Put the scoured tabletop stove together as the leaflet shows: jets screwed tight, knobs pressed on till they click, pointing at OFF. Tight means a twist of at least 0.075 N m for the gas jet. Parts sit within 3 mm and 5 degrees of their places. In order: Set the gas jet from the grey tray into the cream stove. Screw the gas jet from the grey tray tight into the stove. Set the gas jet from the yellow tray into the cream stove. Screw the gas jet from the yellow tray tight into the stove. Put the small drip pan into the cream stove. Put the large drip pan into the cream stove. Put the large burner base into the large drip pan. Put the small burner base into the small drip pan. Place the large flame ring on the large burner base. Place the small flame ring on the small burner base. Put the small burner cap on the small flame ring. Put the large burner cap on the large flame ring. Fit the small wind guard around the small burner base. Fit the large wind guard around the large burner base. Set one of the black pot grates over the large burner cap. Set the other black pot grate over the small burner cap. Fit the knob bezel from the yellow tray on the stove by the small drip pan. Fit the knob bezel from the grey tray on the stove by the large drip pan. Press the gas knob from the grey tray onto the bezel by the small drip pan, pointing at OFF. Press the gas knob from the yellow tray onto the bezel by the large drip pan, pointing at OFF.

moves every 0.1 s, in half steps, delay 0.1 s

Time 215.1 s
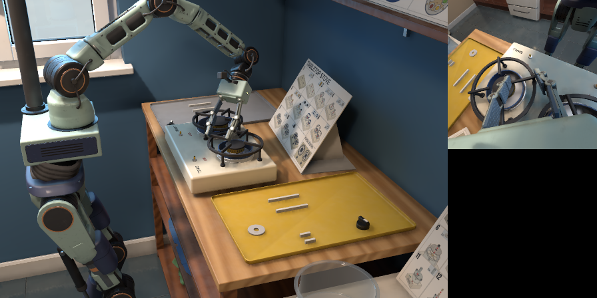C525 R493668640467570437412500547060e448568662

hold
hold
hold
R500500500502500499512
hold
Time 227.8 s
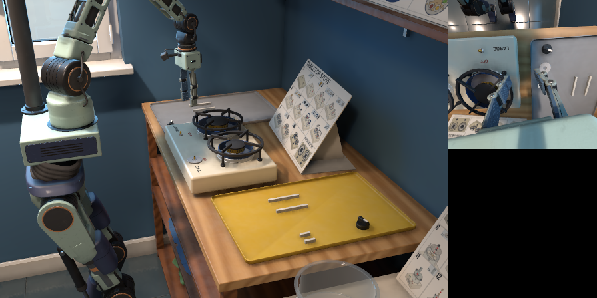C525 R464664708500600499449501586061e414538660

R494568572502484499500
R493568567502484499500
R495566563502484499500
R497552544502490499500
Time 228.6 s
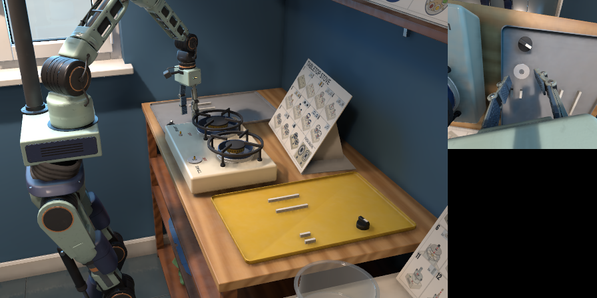C525 R462686729500600500437500577061e421557679

R502502499500500500500
hold
hold
hold
R499518498
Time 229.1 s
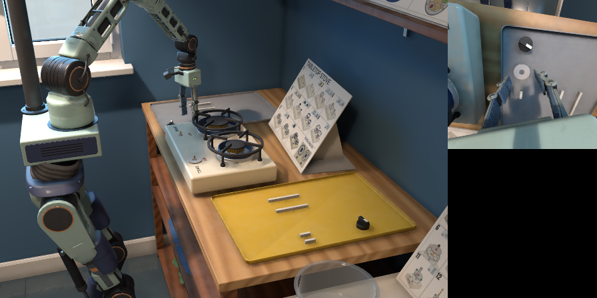C525 R462686729500600500437500577061e421557679

R500536497
R500538497
R500528500
R500518500
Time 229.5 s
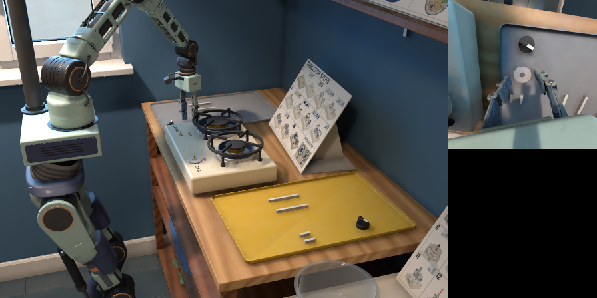C525 R462692729500600500437500577061e423560681

R500512500
hold
hold
hold
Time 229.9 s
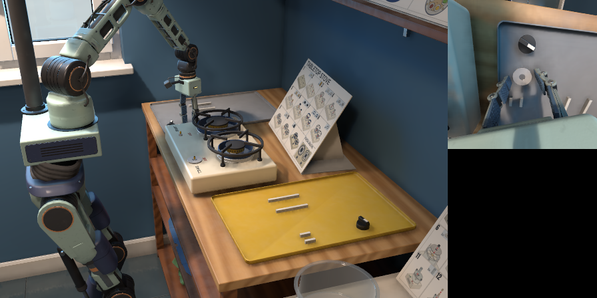C525 R462695729500600500437500577061e423562682

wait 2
R500502500500500500460
R500502500500500500460
R500502500500500500460
R500502500500500500460
R500502500500500500460
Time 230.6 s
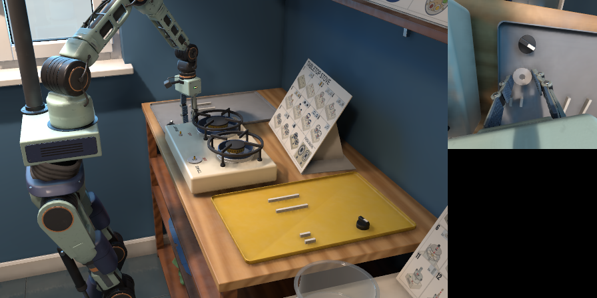C525 R462695728500600500437500578046e423562682

R500502500500500500490
R500502500500500500490
R500502500500500500490
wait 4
R499476496
R497448487
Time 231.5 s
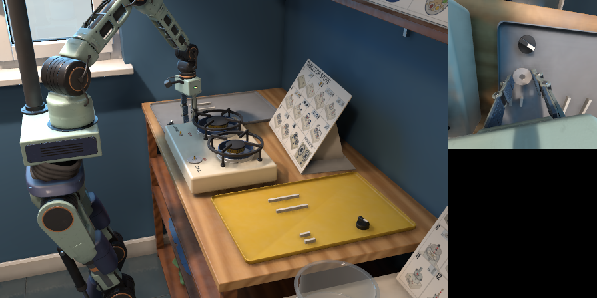C525 R462695728500600500437500578045e423562682

R496424463
R492422439
R489422426
R489428419
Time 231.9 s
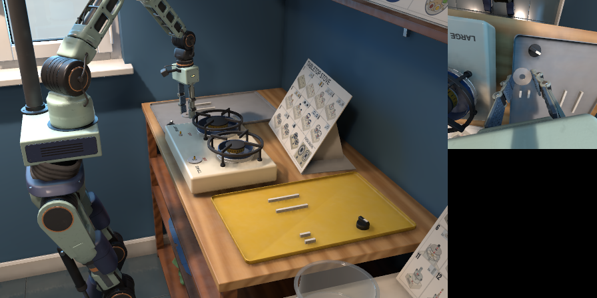C525 R461679719501600501437500577045e419550673

R489432416e464440436
R488436415
R487448410
R488466405
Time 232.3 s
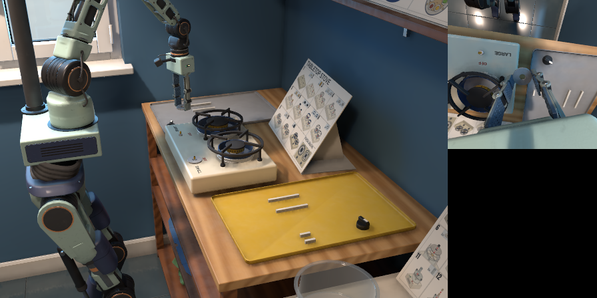C525 R458664700501600501437500577045e412536658

R488500409
R490530424
R492544452
R496544480
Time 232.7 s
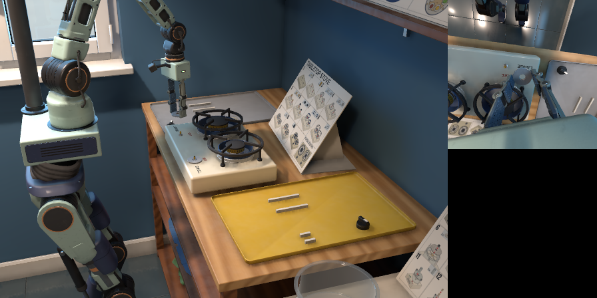C525 R456666682500600501437499578045e409530647

R499532496
R500518500
R500506500
hold
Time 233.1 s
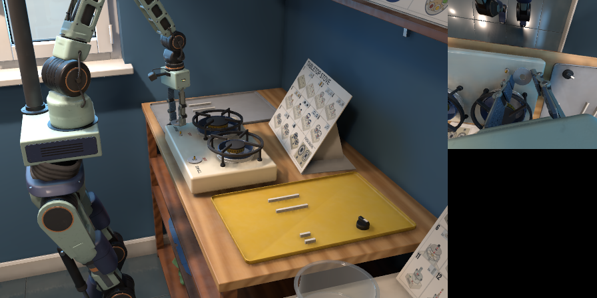C525 R455672681500600500437500577045e412532650

hold
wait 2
R507504477
R514508453
R513512449
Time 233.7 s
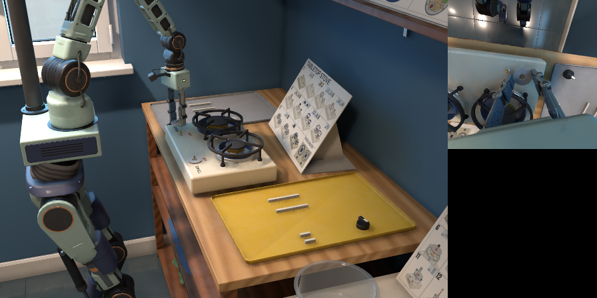C525 R456672679500600500437500577045e413532649

R510516458
R505516478
R501514492
R500512500
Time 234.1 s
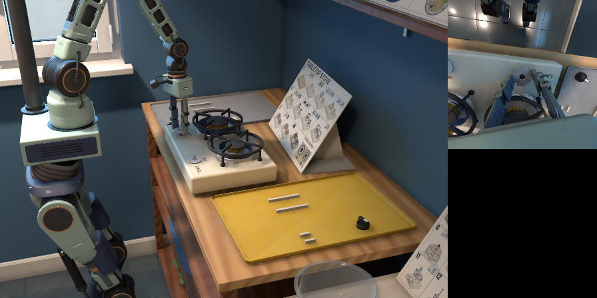C525 R458675671500600501437499577045e416532646

R501512502
R501512502
R500512500
hold
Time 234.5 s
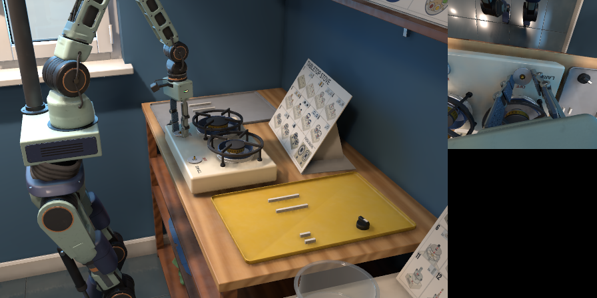C525 R458678671500600500437500577045e418534648

hold
hold
hold
hold
R500500500500500500513
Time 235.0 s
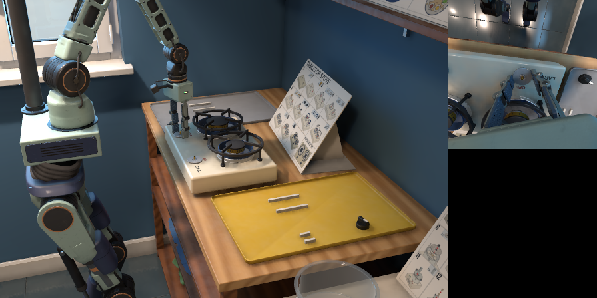C525 R458679671500600500437500577045e418534648

hold
hold
hold
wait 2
R500472500
